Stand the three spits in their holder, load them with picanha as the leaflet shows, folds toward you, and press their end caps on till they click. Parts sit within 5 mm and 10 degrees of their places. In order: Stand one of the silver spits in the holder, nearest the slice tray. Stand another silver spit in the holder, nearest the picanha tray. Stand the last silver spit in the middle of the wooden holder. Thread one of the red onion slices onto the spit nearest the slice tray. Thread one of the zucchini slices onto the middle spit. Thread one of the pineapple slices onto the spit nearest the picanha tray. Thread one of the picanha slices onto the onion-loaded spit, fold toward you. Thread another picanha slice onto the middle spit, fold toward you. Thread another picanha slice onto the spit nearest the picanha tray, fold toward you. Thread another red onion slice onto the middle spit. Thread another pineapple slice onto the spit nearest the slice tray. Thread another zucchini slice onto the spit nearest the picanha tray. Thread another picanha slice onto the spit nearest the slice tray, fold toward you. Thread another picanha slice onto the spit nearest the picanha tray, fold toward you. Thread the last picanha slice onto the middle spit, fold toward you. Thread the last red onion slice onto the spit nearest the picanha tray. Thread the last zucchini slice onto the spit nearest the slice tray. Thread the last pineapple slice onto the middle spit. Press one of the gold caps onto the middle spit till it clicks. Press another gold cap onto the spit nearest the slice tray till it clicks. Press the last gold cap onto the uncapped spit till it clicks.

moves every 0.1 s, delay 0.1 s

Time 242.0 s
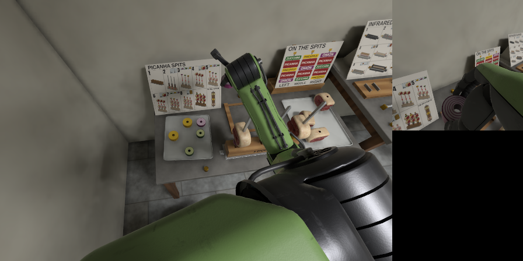C561 R525616366471590533569495572046t515515624i523576625m506576625r490543556e561621290

B500500471
R501500499 B500500454
R502500499 B500500442
R502499499 B500500435
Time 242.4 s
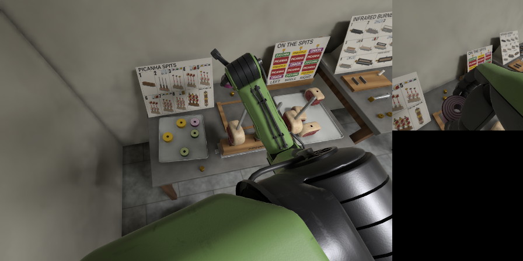C561 R526616366472590533569495572046t515515624i523576625m506576625r490543556e562621289

B500500433
R500499500500500500500 B500500434
B500500441
B500500452
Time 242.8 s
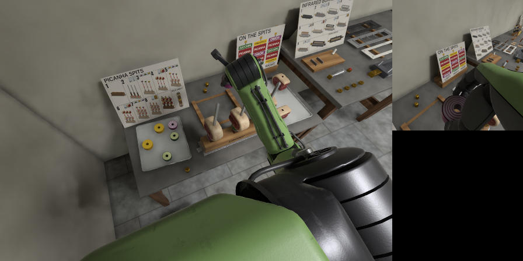C561 R526616366472590533569495572046t515515624i523576625m506576625r490543556e562621290

R499500500 B500500466
B500500482
hold
R498499500
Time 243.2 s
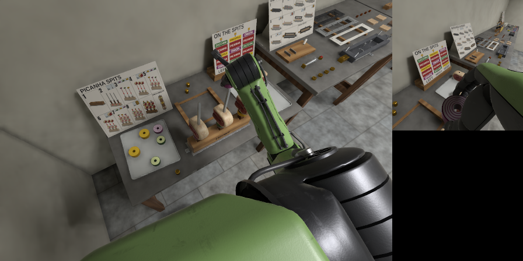C561 R526616366471590533569495572046t515515624i523576625m506576625r490543556e561621290

hold
hold
hold
R512504494500507502500
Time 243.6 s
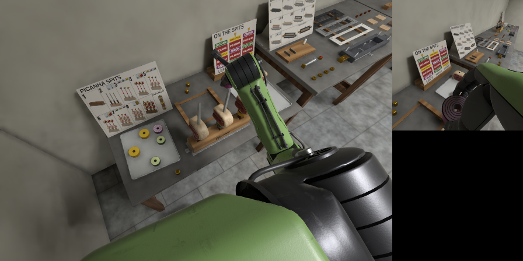C561 R526616366471590533569495572046t515515624i523576625m506576625r490543556e562621290

R523508489499514503500
R529509486500518504500
R529507487501518504500
R518504492500512502500
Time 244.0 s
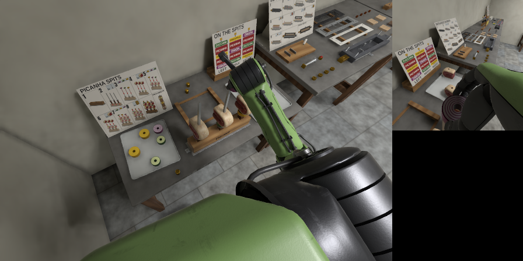C561 R534619363474589538581499559046t515515624i523576625m506576625r490543556e569619286

R506501497
hold
hold
R490500508500493499500
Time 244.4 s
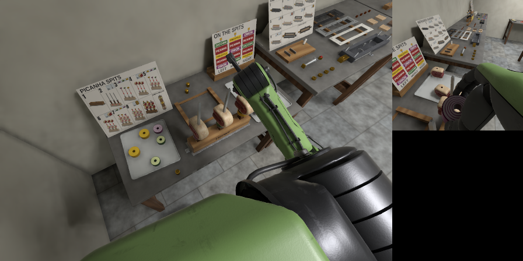C561 R539620361476588541587500550046t515515624i523576625m506576625r490543556e573618285

R480501516499487498500
R477503518499485497500
R479504516500487497500
R487507509500491498500
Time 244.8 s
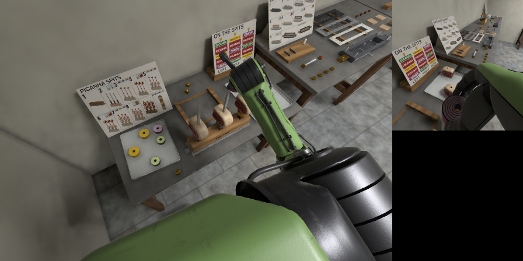C561 R532621366473589536578498563046t515515624i523576625m506576625r490543556e567620287

R495510502500495499500
R499512499500497500500
R500512500
R500513500501498501500
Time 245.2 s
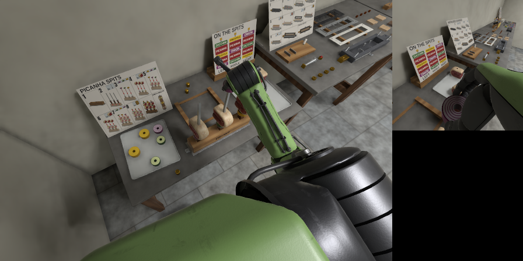C561 R528625368471590533571497570046t515515624i523576625m506576625r490543556e564622286

R499516500501498500500
R500524500500496500500
R500534500500495500500
R500541500500494500500
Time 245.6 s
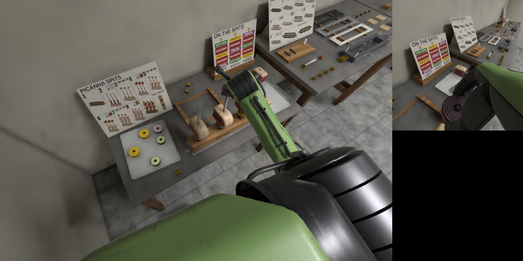C561 R528632368470590532568497573046t515515624i523576625m506576625r490543556e566623281

R500545500500493500500
R500546500500492500500
R500544499500493500500
R501538499500494500500
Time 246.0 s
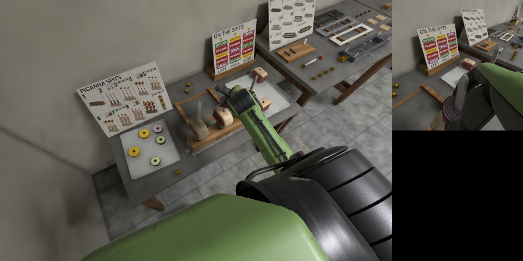C561 R528652368467590528560497580046t515515624i523576625m506576625r490543556e567626272

R501529500500495500500
R500516500
hold
hold
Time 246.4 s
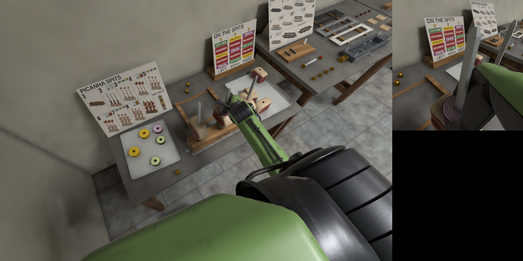C561 R528664368465590526555497584046t515515624i523576625m506576625r490543556e566627268

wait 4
R501499501
hold
hold
hold
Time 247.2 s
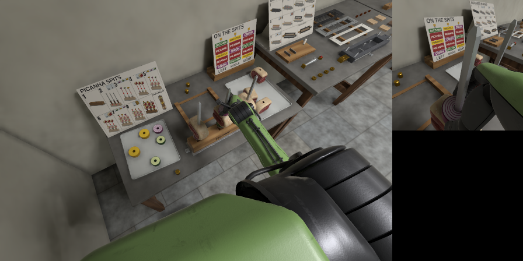C561 R528664368465590526555497584046t515515624i523576625m506576625r490543556e567627269

Rt500504500i500498500m500498500
Rt500501500i500499500m500499500
Rt500498500i500502500m500502500
Rt500497500i500503500m500503500
Rt500496500i500504500m500504500
Rt500493500i500509500m500508500r500499502
Rt500491500i500511500m500511500r500499505
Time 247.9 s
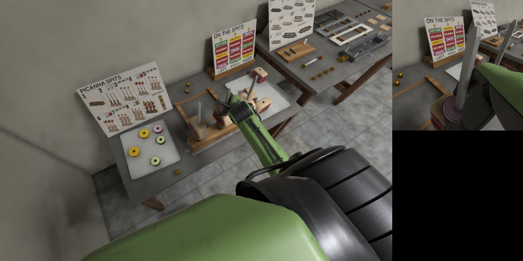C561 R528664368465590526555497584052t515512624i523579625m506580625r490543556e567627269

Ri500509500r500499505
Rr500499505
Rr500499504
Rr500499504
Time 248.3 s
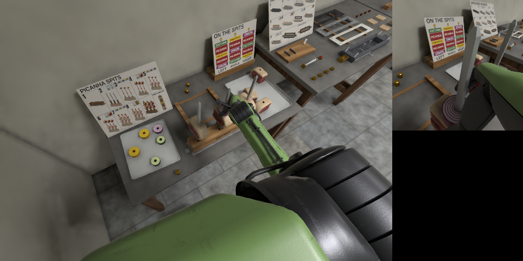C561 R529664368465590526555497584071t515504624i524590626m506590625r490542562e567627269

Rr500499503
R503495497500501500500
R508487493501504501500
R511482486500505500500
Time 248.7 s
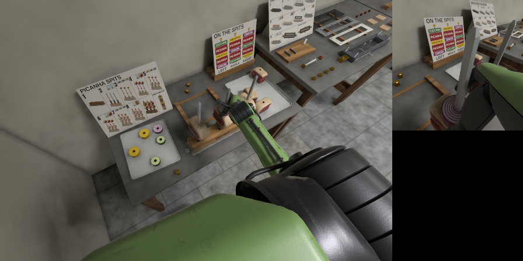C561 R529664368465590526555497583072t515503624i524590626m506590625r490540566e567627268

R512481478497505498500
R507486468493503495500
R499494458489498492500
R494499450486495491500
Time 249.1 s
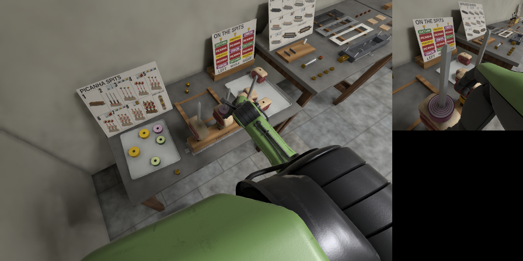C561 R534656358470592525561499579072t515503624i524590626m506590625r490540566e574624265

R492500445485494491500
R492500444484493492500
R493499445484493494500
R494497451486494495500
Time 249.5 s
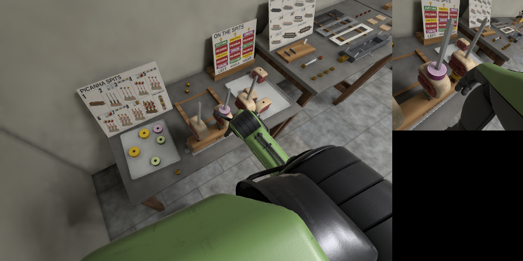C561 R532656335481598503554508583072t515503624i524590626m506590625r490540566e573626256

R495497460488495497500
R496499474492497498500
R498500489
hold
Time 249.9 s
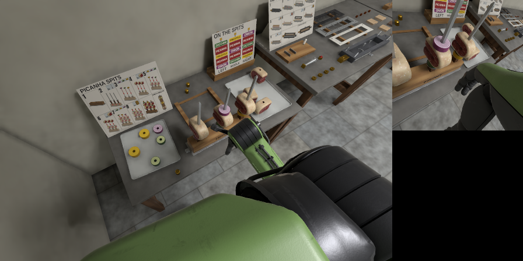C561 R531655317487598486550519585072t515503624i524590626m506590625r490540566e571627249

hold
R499500500
hold
hold
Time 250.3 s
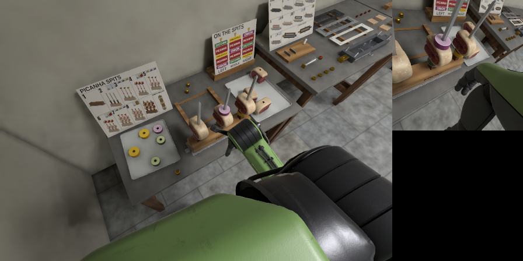C561 R531655316487598485549520585072t515503624i524590626m506590625r490540566e570628249

R499500499
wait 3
B500500503
R500500500 B500500512
B500500526
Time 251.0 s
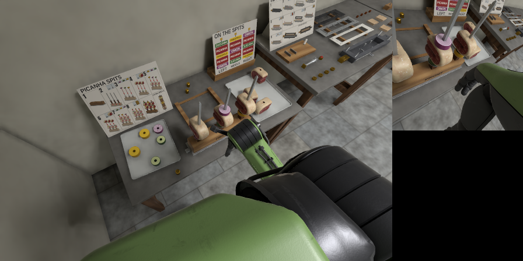C561 R530655316486598485549520585072t515503624i524590626m506590625r490540566e570628249

B500500540
B500500551
R498500501499499500500 B500500560
B500500567
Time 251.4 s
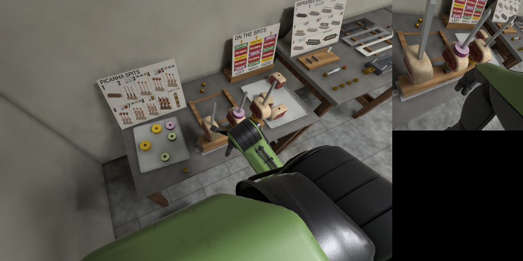C561 R530655316487598485549520585072t515503624i524590626m506590625r490540566e571628247

R499500500500500500500 B500500572
B500500575
B500500575
R500499500 B500500572
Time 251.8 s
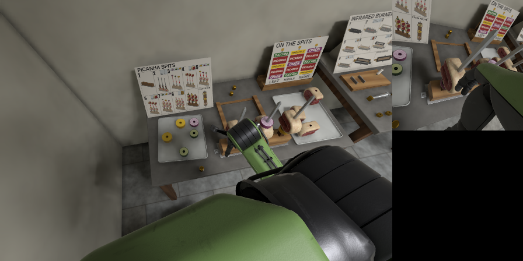C561 R530655316487598484549520585072t515503624i524590626m506590625r490540566e570628247

B500500566
B500500558
B500500549
B500500537
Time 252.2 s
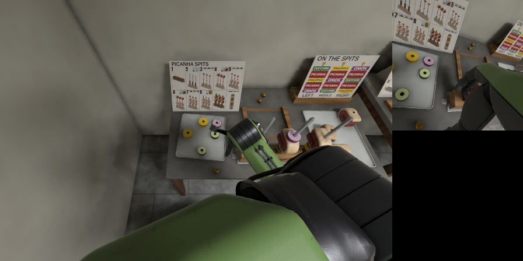C561 R530655316487598484549520585072t515503624i524590626m506590625r490540566e570628248

R501500499 B500500525
B500500511
hold
hold
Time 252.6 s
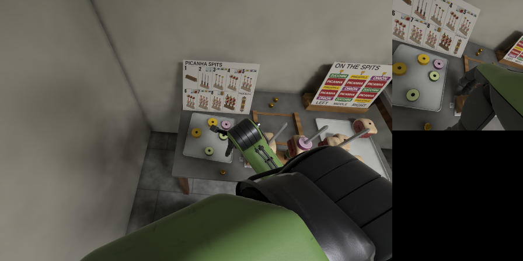C561 R530655316487598484549520585072t515503624i524590626m506590625r490540566e570628249

R497507510501500501500t500503500m500499500 B500500500
R493516522503499503500t500507500i500498500m500497500r500500498
R489526533505498504500t500503500i500499500m500499500r500500499
R488533541506498505500t500499500r500500501
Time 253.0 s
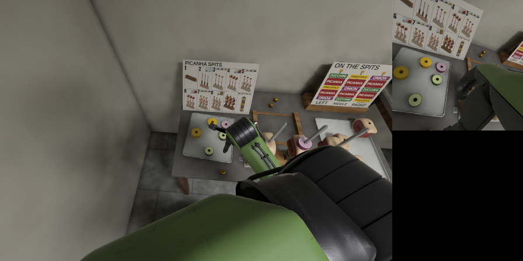C561 R528659323484598487547519586067t515507624i523589626m506589625r490540565e568629250

R486537544506498506500r500500501
R486539544507498507500
R485541543508497507500
R484543542509497507500
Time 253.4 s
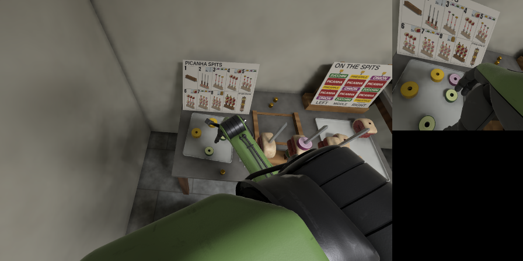C561 R522676342476597495543516589069t515505624i523589626m506589625r490540566e560632256

R482544539509497508500
R481545535510497508500
R479544530511496508500
R478541525511496508500
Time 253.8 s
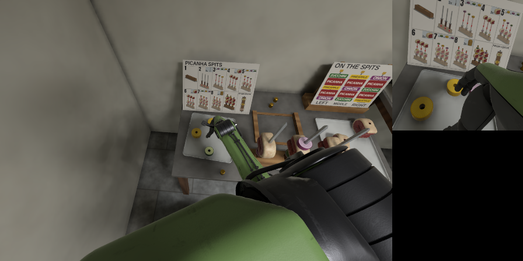C561 R513695358465593506537508593069t515505624i523589626m506589625r490540566e550634264

R480533518509497507500
R484523510507498505500
R491511504504499503500
R498503501
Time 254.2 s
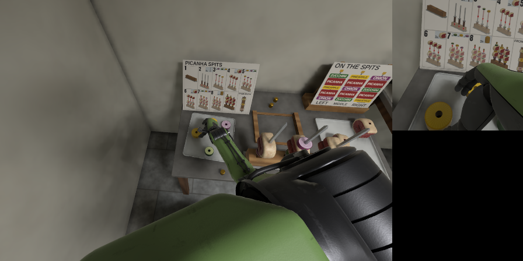C561 R504708365456589514532501595069t515505624i523589626m506589625r490540566e540633271

hold
hold
R494505503500499500500
R487511506500498500500
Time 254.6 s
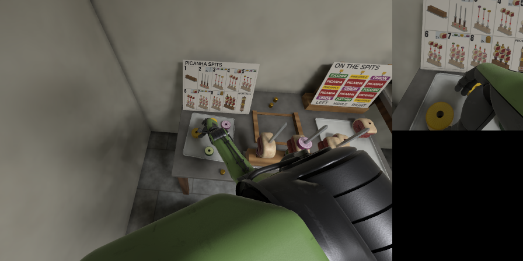C561 R504709365456588515532500595069t515505624i523589626m506589625r490540566e539633272

R483514506500497500500
R482515505500497500500
R488515503
R495515501
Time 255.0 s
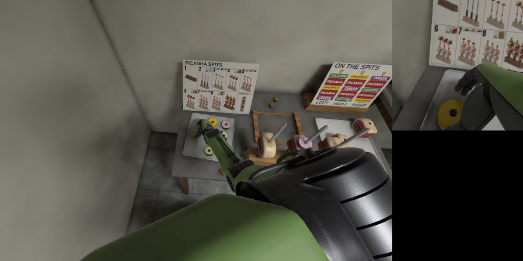C561 R497715367455588513528500596069t515505624i523589626m506589625r490540566e532631279

R499513500
R500508500
R500504500500500500500
hold
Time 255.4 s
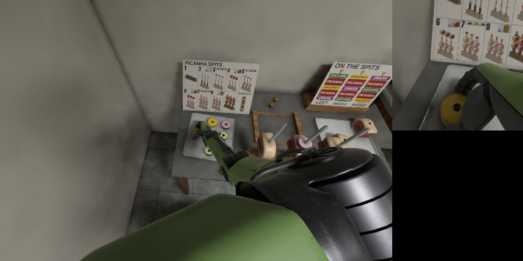C561 R496720367455588513528500596069t515505624i523589626m506589625r490540566e528629286

hold
hold
Rt500509500i500492500m500492500
Rt500511500i500489500m500488500
Rt500501500i500499500m500497500
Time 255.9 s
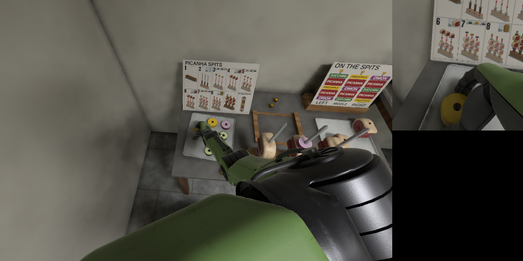C561 R496720367455588513528500596061t515509624i524585626m506585625r490540566e527628286

Rt500505500i500499500m500498500r500500499
Rt501510499i500497499m500497499r500500497
hold
Ri500496500m500495499r500500497
